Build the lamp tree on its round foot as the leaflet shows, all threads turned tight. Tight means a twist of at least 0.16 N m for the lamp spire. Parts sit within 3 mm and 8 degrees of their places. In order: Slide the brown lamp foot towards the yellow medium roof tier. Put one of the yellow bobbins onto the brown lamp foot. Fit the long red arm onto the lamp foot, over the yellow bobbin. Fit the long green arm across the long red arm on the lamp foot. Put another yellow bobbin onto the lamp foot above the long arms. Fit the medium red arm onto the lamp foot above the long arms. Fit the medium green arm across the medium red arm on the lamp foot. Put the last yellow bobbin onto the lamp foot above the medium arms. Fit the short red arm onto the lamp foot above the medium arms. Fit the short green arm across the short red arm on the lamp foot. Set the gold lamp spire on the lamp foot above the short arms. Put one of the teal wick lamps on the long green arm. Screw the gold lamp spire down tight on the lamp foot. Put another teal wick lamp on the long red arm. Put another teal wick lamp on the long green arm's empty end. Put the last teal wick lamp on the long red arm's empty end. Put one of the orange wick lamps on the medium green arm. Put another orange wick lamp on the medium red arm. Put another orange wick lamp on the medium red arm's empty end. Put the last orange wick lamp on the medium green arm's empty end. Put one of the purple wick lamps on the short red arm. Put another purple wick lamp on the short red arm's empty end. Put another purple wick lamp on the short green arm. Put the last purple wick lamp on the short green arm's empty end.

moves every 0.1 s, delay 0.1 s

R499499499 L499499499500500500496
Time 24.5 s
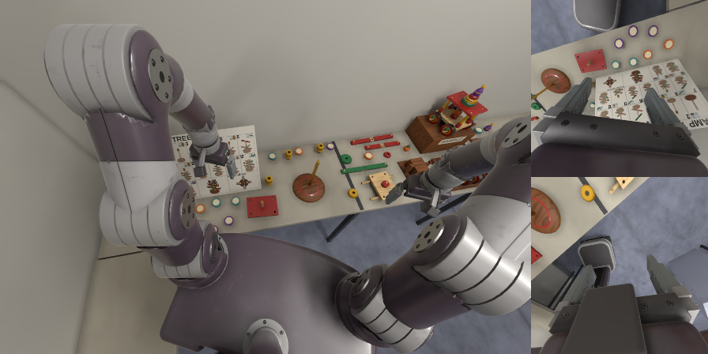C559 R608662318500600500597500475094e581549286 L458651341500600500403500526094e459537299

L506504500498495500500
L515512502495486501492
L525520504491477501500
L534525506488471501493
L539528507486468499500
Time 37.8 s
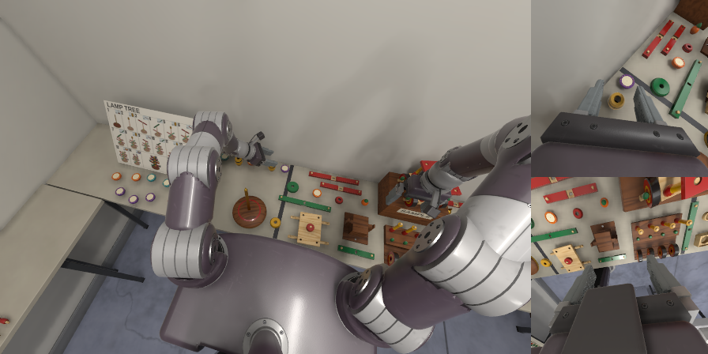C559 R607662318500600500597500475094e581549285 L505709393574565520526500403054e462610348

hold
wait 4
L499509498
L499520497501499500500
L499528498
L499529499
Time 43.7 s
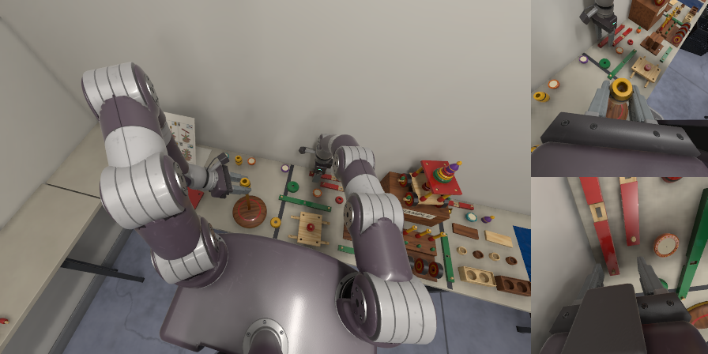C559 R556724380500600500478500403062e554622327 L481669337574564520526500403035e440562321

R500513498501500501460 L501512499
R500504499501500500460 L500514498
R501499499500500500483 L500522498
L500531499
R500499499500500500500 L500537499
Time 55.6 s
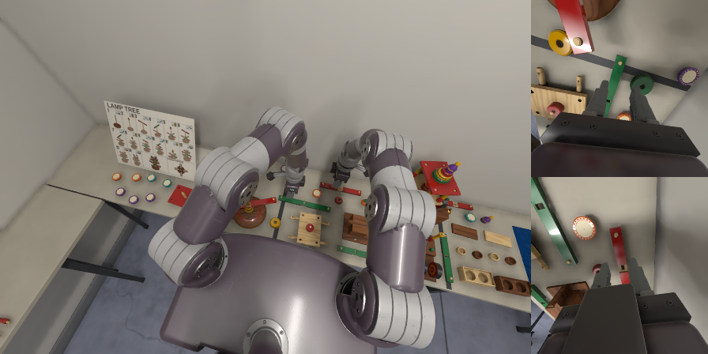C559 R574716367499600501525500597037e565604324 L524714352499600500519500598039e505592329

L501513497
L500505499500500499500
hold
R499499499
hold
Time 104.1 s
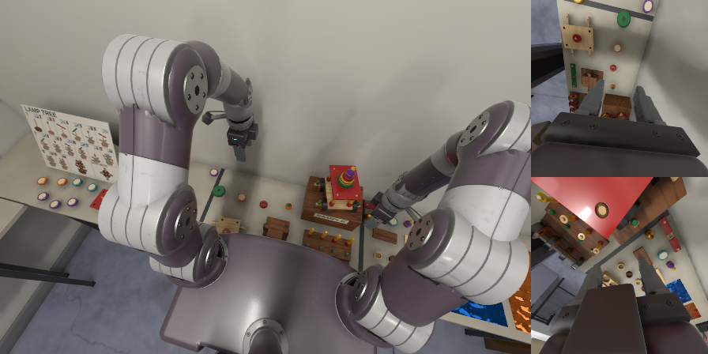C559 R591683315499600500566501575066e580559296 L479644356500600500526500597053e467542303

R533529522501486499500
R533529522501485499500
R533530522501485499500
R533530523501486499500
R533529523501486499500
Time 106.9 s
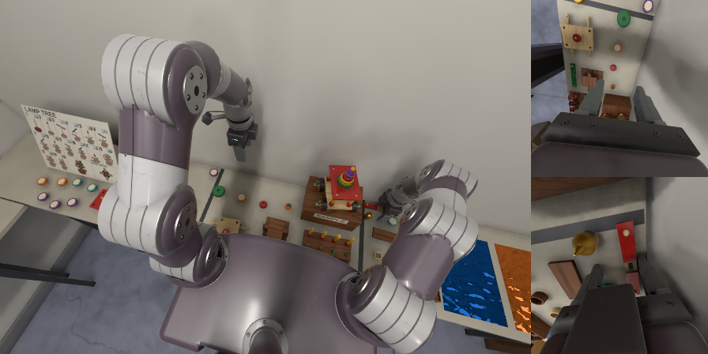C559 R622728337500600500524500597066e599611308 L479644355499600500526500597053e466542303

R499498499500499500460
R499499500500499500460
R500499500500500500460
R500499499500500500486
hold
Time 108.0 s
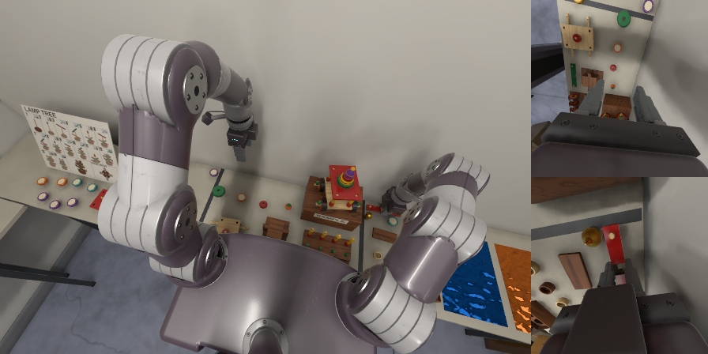C559 R622719335500600500523500597022e599601307 L479644355499600500526500597053e466542303

R500454473499498500500
R500454472499498500500
R500456474499498501500
R500463477499498501500
R500472482
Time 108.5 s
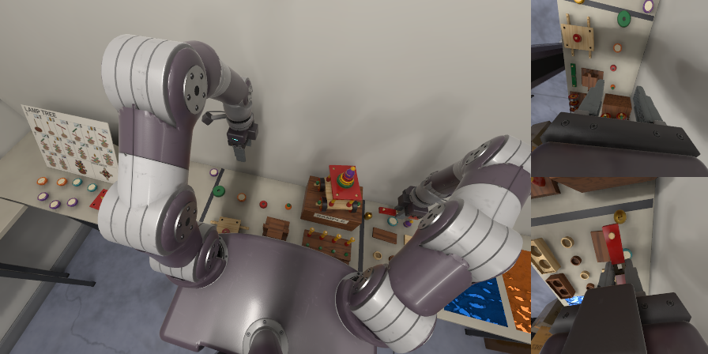C559 R623696323501600501520499598022e598577298 L479644355499600500526500597053e466542303

R500484490
hold
hold
hold
B499500500
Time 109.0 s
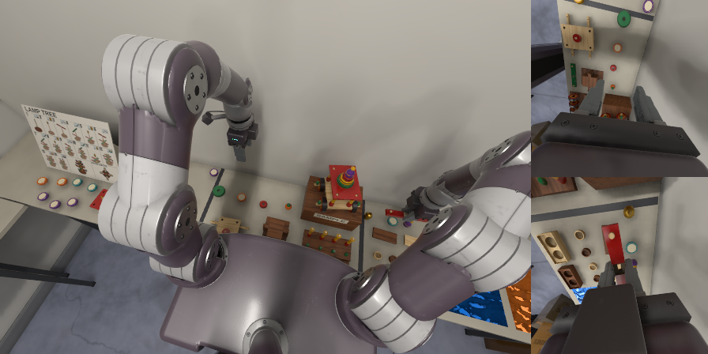C559 R623689319500600500519500598022e598571294 L479644355499600500526500597053e466542303

B491500500
B477500500
B462500500
B450500500
B444500499
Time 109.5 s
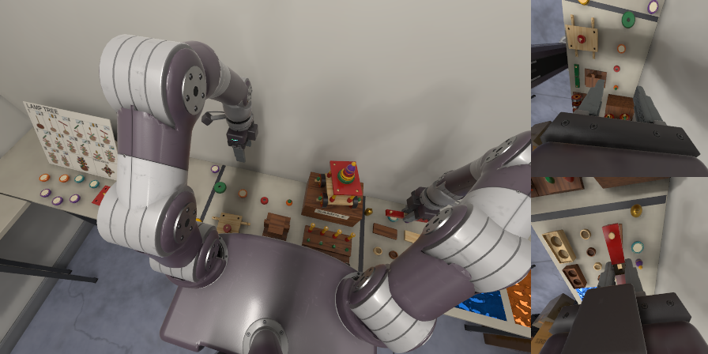C560 R623689317500600499519501598022e597570290 L479644354499600499526501597053e465541299

B444500499
B450500500
B462500500
B478500500
B492502500
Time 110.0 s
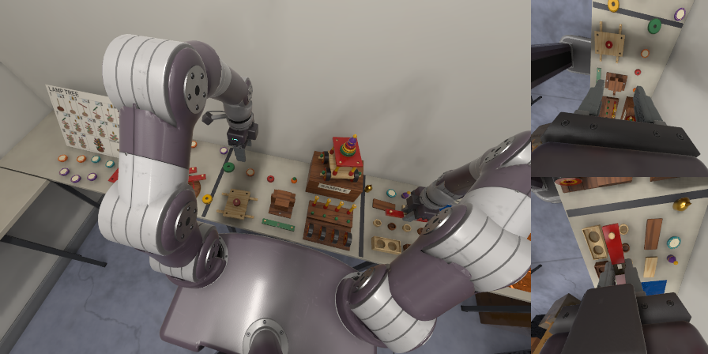C559 R623688320500600501519499598022e598571296 L479643356500600500526500597053e467542305

B500508500
B502518500
B501528500
B500538500
B499546499
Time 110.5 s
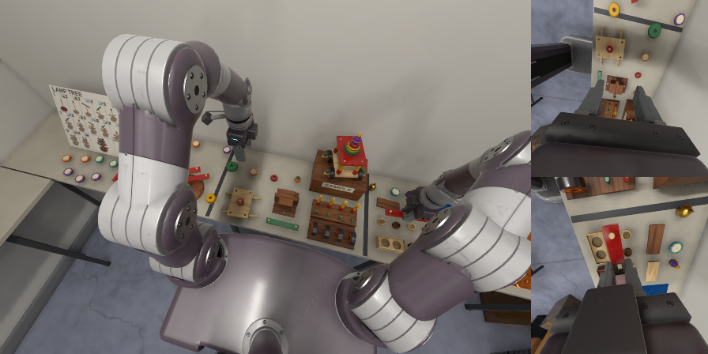C559 R622689319499600500519500598022e595571293 L478644355499600500526501597053e464542303

B499554499
B500560500
B500565500
B500569500
B500572499
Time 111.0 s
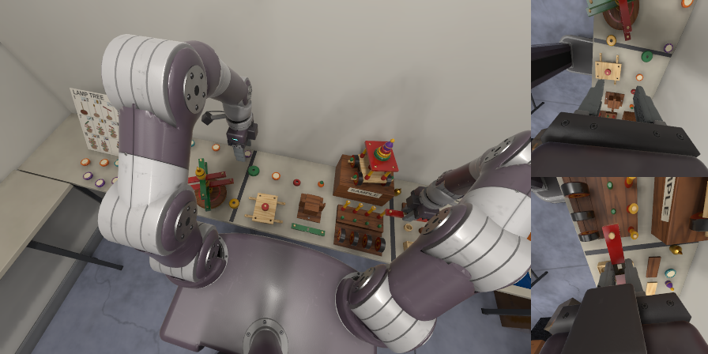C559 R623689319500600500519500598022e597571294 L479644356499600500526500597053e466542303

B500572499
B500571499
B500568500
B500564500
B500559500
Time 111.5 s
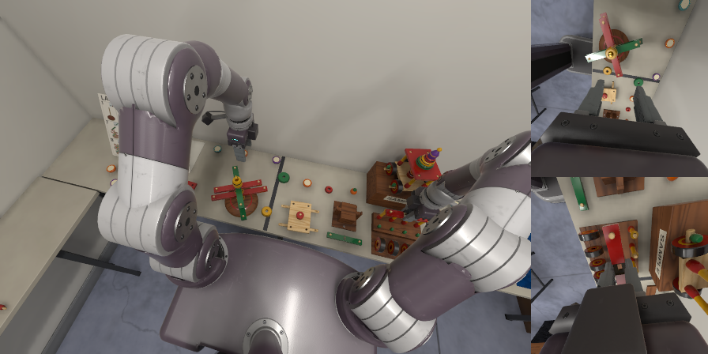C559 R624688319500600500519500598022e598571294 L479644355500600500526500597053e467542303

B500552500
B500544500
B500536500
B500526500
B500516500
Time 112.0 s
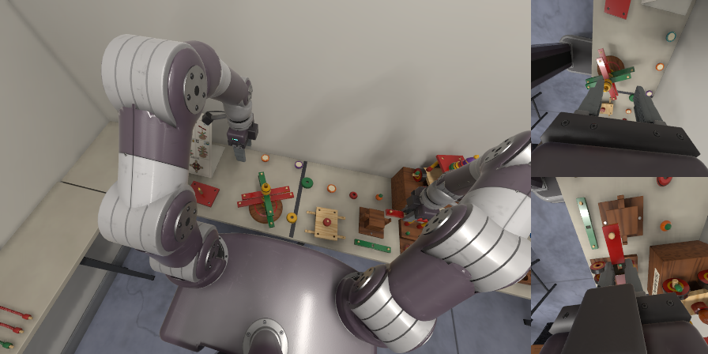C559 R624688318500600500519500598022e599571294 L480644355500600500526500597053e468542303

hold
hold
hold
hold
hold
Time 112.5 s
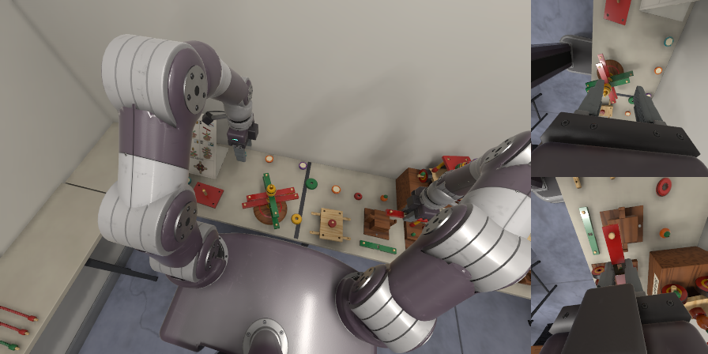C559 R623689319500600500519500598022e597571294 L479644355499600500526500597053e466542303

hold
hold
hold
hold
R485496502500499500500 L491499501
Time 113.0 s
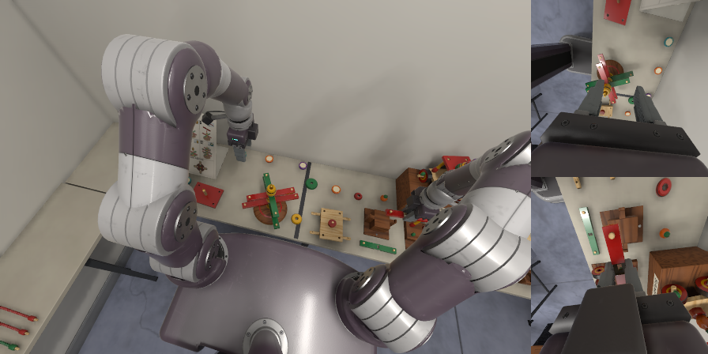C559 R623689319500600500519500598022e598571294 L479644355500600500526500597053e467542303

R469493505500497500500 L480499504
R455490507500496500500 L469500507
R447488509500495500500 L463500508
R444488510500495501500 L468499507
R443488509500495501500 L477499505
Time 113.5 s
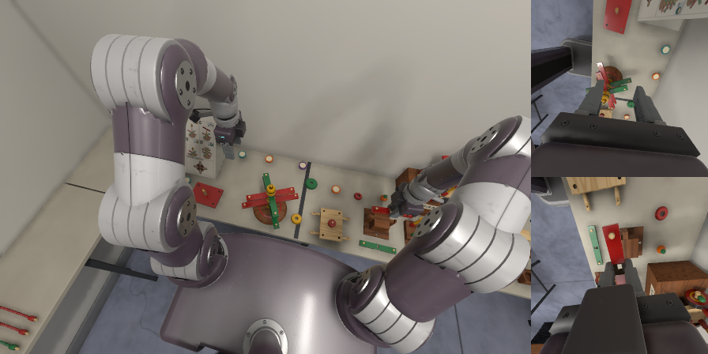C559 R607685322501600500514500599022e588565297 L468644358500600500526500597053e462542304

R444488509500495501500 L488500502
R444488509500495501500
R444489509500495501500 L499499499
R444489509500495501500
R444488510500495502500
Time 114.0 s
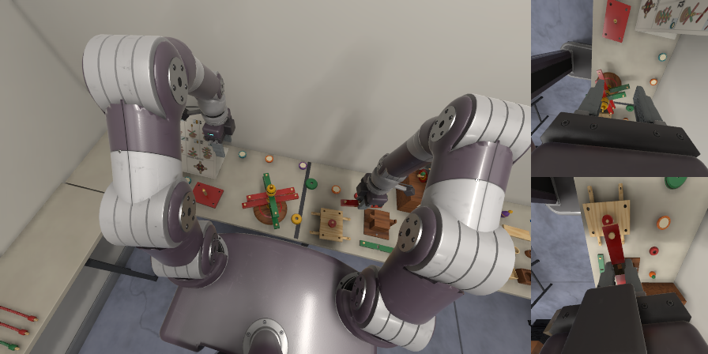C559 R578679327501600500505500600022e568558300 L462644360500600500526500597053e460542305

R444488510500495502500
R444488510500495501500
R444488510500495501500
R444488510500495501500
R444488510500495502500
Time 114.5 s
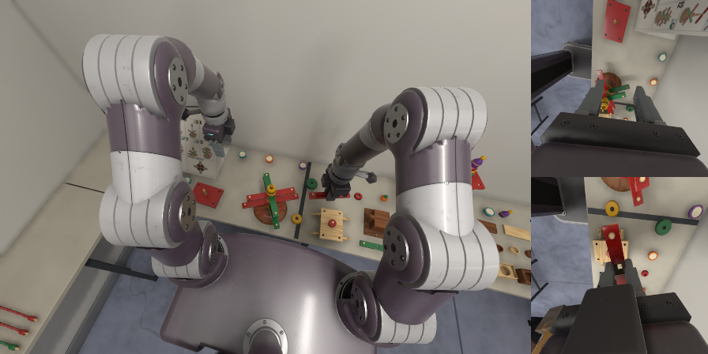C559 R549674332501600500496500600022e550554300 L462644360499600500526500597053e461542305

R445488510500494502500
R444488510500494501500
R444488510500495501500
R445489510500495501500
R450490509500496501500
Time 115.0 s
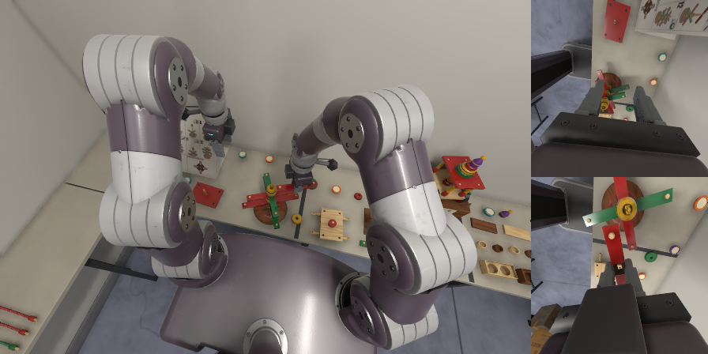C559 R521668338500600500486501599022e534554299 L462644360499600500526500597053e461542305

R457493507500496501500
R472503504
R487513502
R497512500
R500504499501500501500
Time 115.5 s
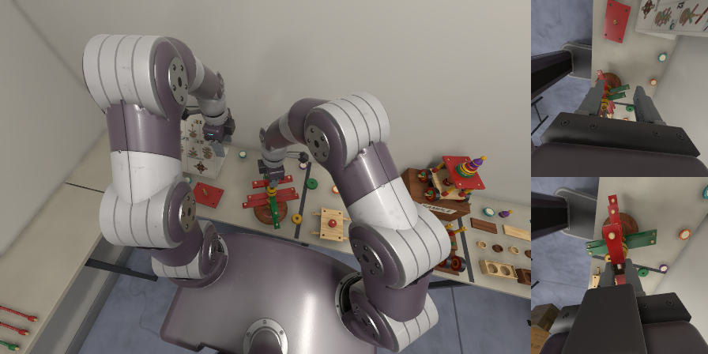C559 R502669341500600499481501598022e524559300 L463644360500600500526500597053e461542305

hold
hold
R501499499
hold
R502499499
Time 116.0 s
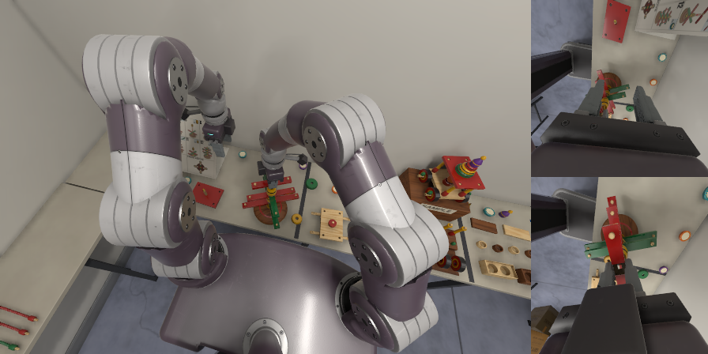C559 R502669341499600500481500598022e524559300 L462644360500600500526500597053e461542305

R503499499
hold
R501499499
hold
hold
R500503499
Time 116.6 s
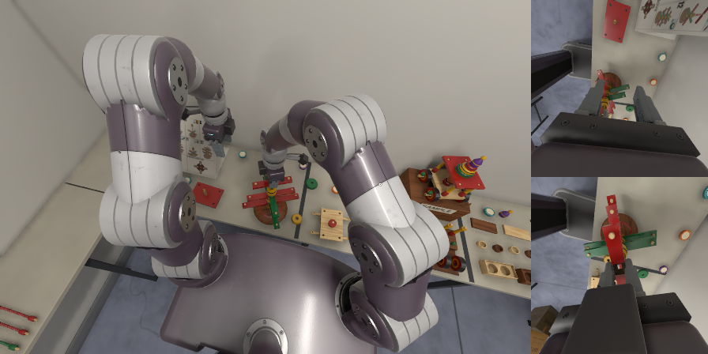C559 R502669341499600500481500598022e524559300 L462644360500600500526500597053e461542305

R499506499
R499508498
R500509498
R501509499
R501508499
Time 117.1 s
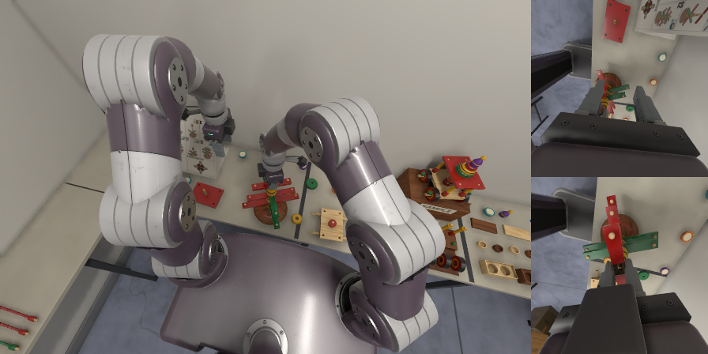C559 R502673341499600500481500598022e523561302 L462644360500600500526500597053e461542305

R501508499
R501508499
R501505499
hold
hold
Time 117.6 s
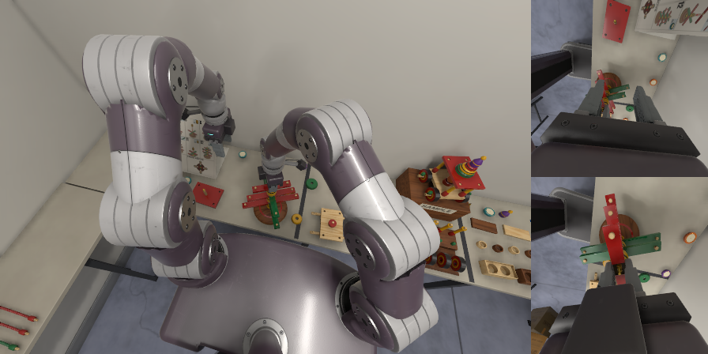C559 R502677341499600500481500598022e522564303 L463644360500600500526500597053e461542305

hold
hold
R500499498
hold
hold
R500499498500500500515
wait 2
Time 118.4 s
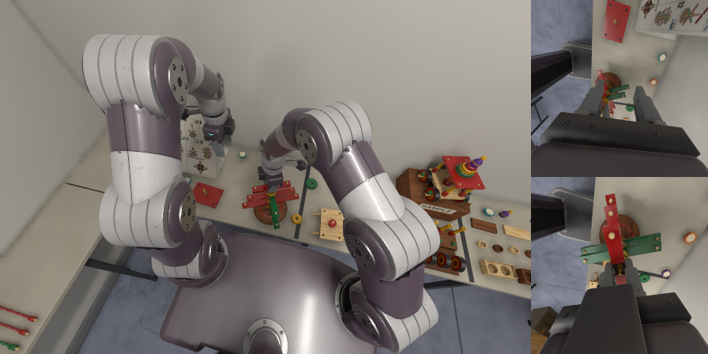C559 R502677341499600500481500598035e522564303 L462644360500600500526500597053e461542305

hold
R502498499
R505489499
R510479498500500500503
R522479495500502500500
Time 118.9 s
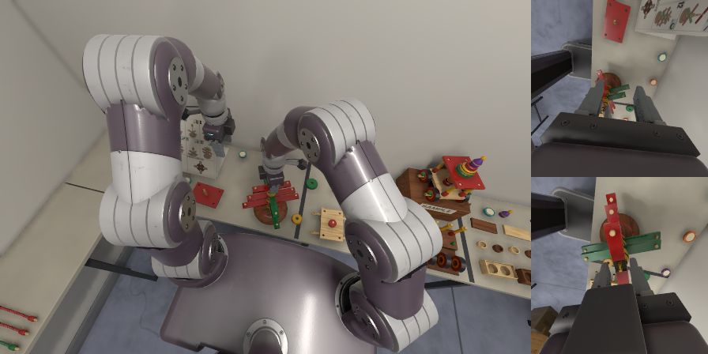C559 R504673341499600500481500598039e524561301 L463644360500600500526500597053e461542305

R536486493500503500500
R546491492500504500500
R550493492500505500504
R552494492500505499500
R552495492500505499500
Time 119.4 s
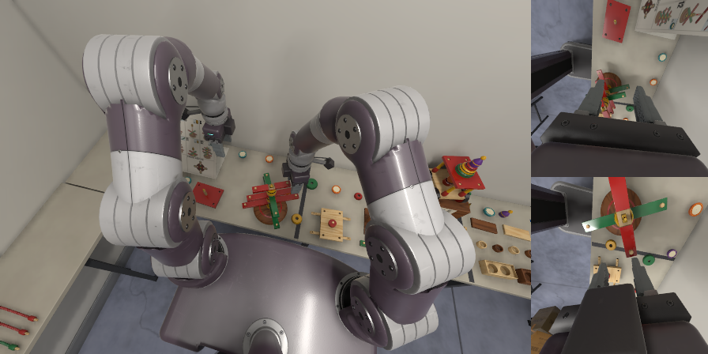C559 R523668338498600500487499599044e534555299 L462644360500600500526500597053e461542305

R552495491500505499500
R552496491500505499500
R552497492500505499500
R552498492500505499500
R552499492500505499500
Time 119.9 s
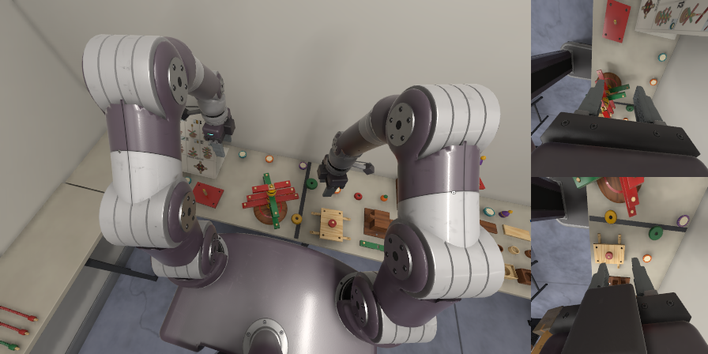C559 R550666335499600501496499600044e549551296 L462644360500600500526500597053e461542305

R551500492499505499500
R543499493500504499500
R532499494500503499500
R518500496
hold
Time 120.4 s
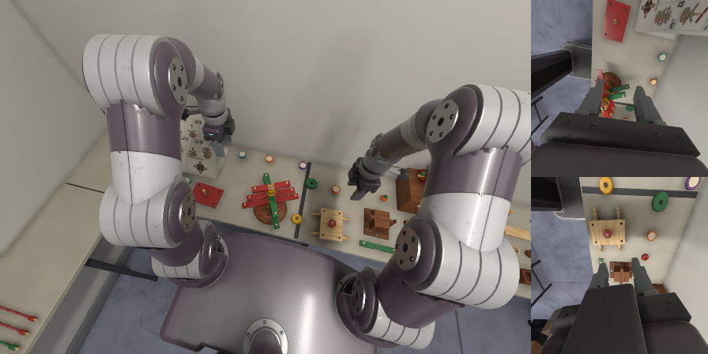C559 R571666331499600500503500600044e562550294 L462644360500600500526500597053e460542305

hold
hold
hold
R500499499
R499499499
hold
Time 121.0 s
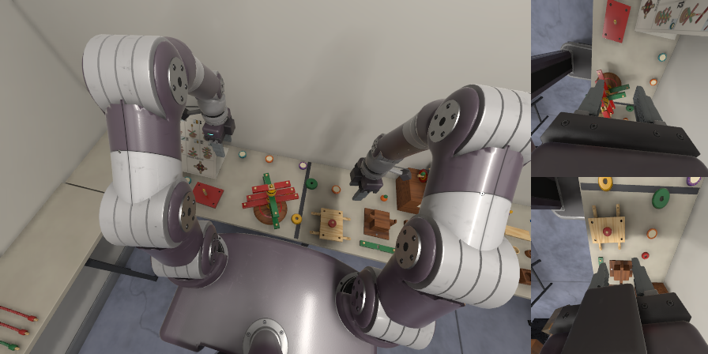C559 R572666332500600500503500600044e563550294 L462644360500600500526500597053e461542305

hold
hold
B500498500
B501491500
B502480500
R503500499 B504468501
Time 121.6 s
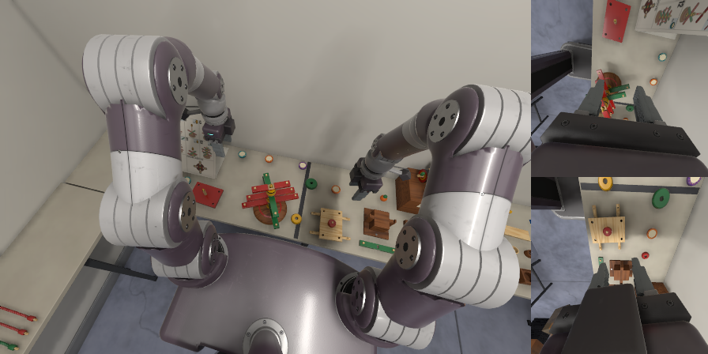C559 R572666331500600500503500600044e564550294 L463644360500600500526500597053e462542305

B505458501
B505450501
B506443501
B507437501
B507433501
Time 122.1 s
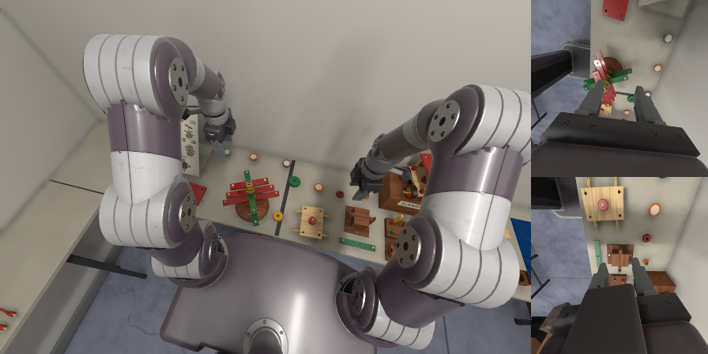C559 R572666332500600500503500600044e563550294 L463644360500600500526500597053e461542305

B507431501
B507430501
B507431501
B507434501
B507440501
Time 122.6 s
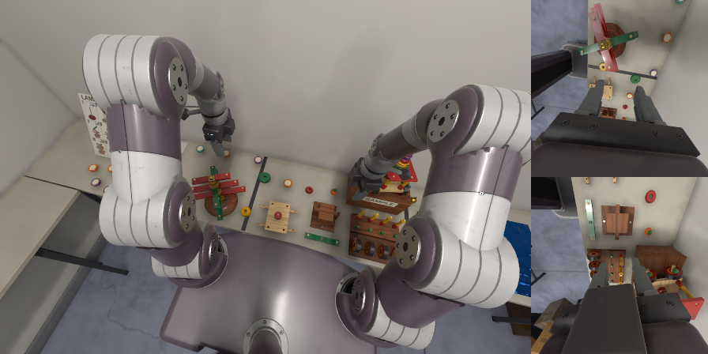C559 R572666332500600500503500600044e562550294 L462644360499600500526500597053e460542305

B506446501
B505454501
B504463501
B503473501
B502483500
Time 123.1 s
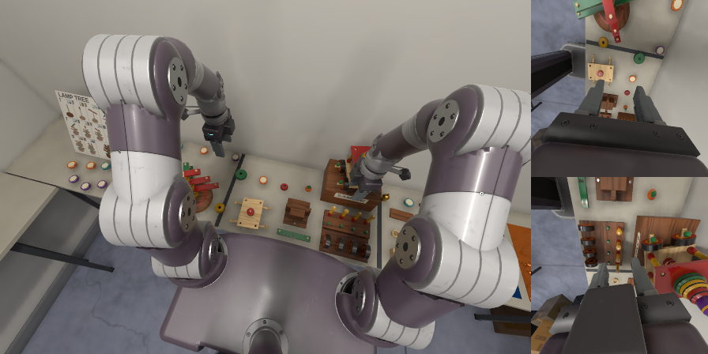C559 R571666332499600500503500600044e561550294 L462644360499600500526500597053e459542305

hold
hold
hold
hold
hold
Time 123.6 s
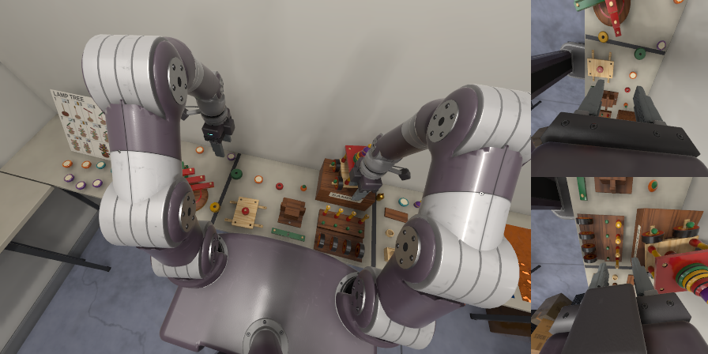C559 R572666332500600500503500600044e563550294 L462644360500600500526500597053e461542305

hold
L508508492
L514519485500500500496
L521529479
L525534476500500500496
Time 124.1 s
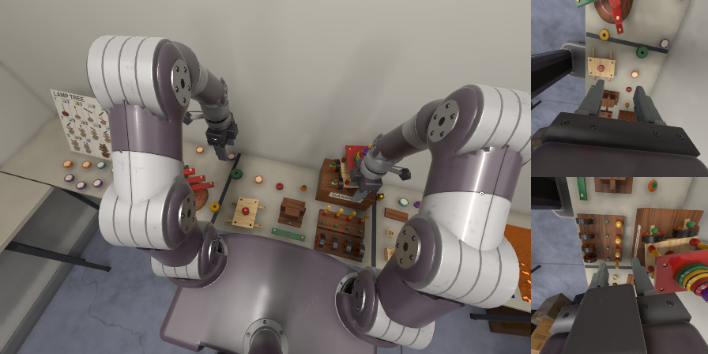C559 R572666332500600500503500600044e562550294 L466649356499600500526500597049e463544306

L528537474
L529537473
L528537473
L528537473500500499496
L528537473
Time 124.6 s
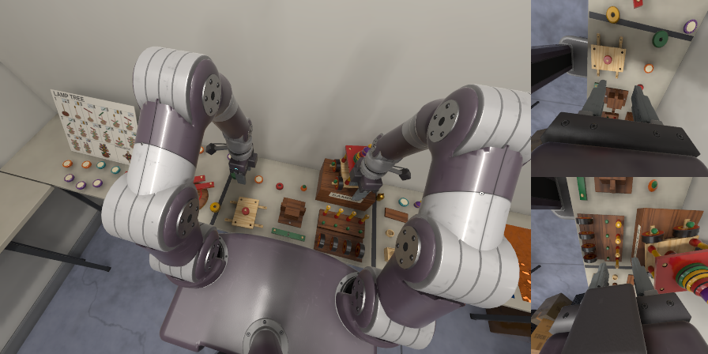C559 R572666332500600500503500600044e562550294 L480667344499600500526501597046e470549310

L528537473501500499497
L528537473
L528537473500499499500
L528537473
Re500500501 L529538474500500499495e533534497
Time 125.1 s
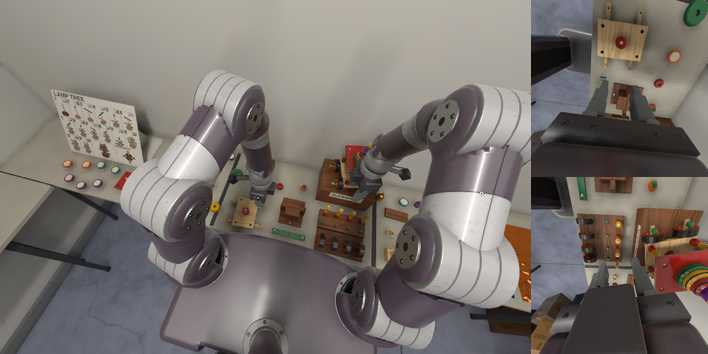C559 R572666332500600500503500600044e562550294 L494687331499600500525500597039e485562314

Re500500502 L529538474e528536488
L528537474
L526535474
L524534477
L517531486
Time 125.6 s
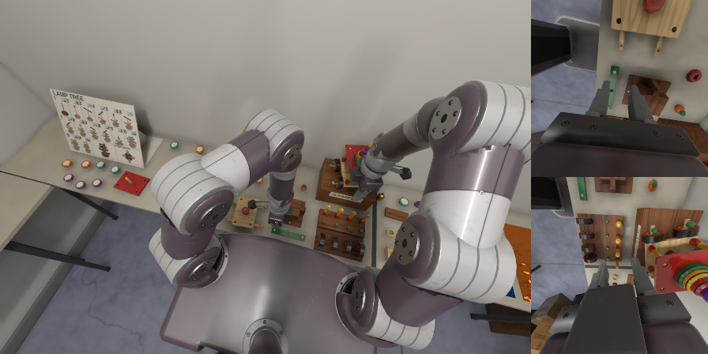C559 R572665332500600500503500600044e562549295 L509706317500600500525501597034e502579311

L509526494500500500497
L503515499500500499497
L500505500
hold
hold
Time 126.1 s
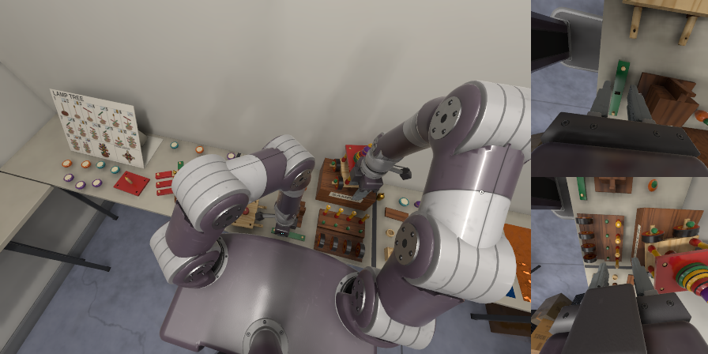C559 R572665332500600500503500600044e562549295 L513717314500600500525500597031e506590308

hold
hold
hold
hold
L499499500
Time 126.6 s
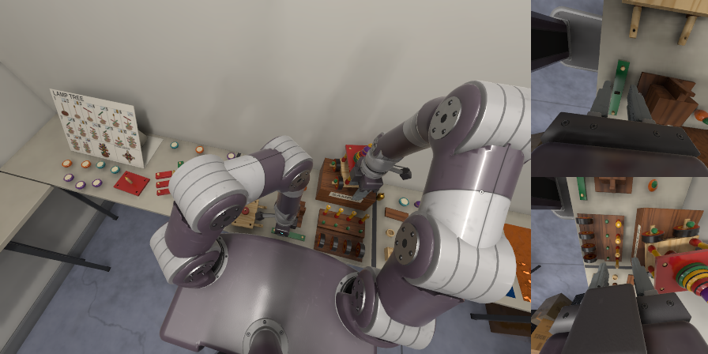C559 R572665332500600500503500600044e562549295 L513717314500600500525500597031e506590308

Re500500501 Le488502492
hold
L498499499
hold
L499501500
